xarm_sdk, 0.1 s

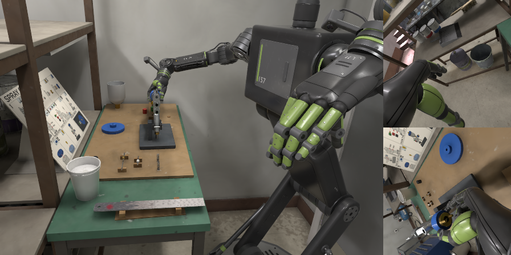R 319 -471 176, 23 97 1, 51 -11 -86, 23, tips 13 20 125, 17 72 126, 7 44 69, -10 42 62, -22 41 56. L 332 385 352, 0 0 -100, -100 0 0, 96, tips 15 12 123, 21 -106 124, 4 -106 125, -13 -107 122, -28 -104 102. Base. Camera 637 653 534, -37 -84 -40, -92 39 4
right.set_servo_cartesian([318.8, -470.6, 176.2, -89.5, -31.1, -13.4])
right.set_gripper_position(202)
right.move_thumb(12.7, 20.3, 124.6)
right.move_index(17.0, 72.0, 125.5)
right.move_middle(6.7, 44.2, 69.1)
right.move_ring(-10.2, 41.6, 62.4)
right.move_little(-21.8, 40.6, 56.2)
left.set_servo_cartesian([332.4, 385.3, 352.1, -180.0, -0.1, -90.0])
left.set_gripper_position(850)
left.move_thumb(15.0, 12.0, 123.1)
left.move_index(21.1, -105.6, 124.2)
left.move_middle(3.9, -106.2, 125.3)
left.move_ring(-12.6, -106.9, 121.5)
left.move_little(-28.1, -104.4, 102.2)
base.move(0.0, 0.0, 0.0)

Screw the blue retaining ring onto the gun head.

right.set_servo_cartesian([318.9, -471.1, 176.3, -89.4, -31.1, -13.4])
right.set_gripper_position(69)
right.move_thumb(17.9, 25.8, 123.5)
right.move_index(14.8, 66.9, 124.5)
right.move_middle(6.7, 44.2, 68.4)
right.move_ring(-10.3, 41.6, 62.6)
right.move_little(-21.1, 40.6, 55.3)
left.set_servo_cartesian([332.3, 384.9, 352.2, -180.1, -0.1, -90.0])
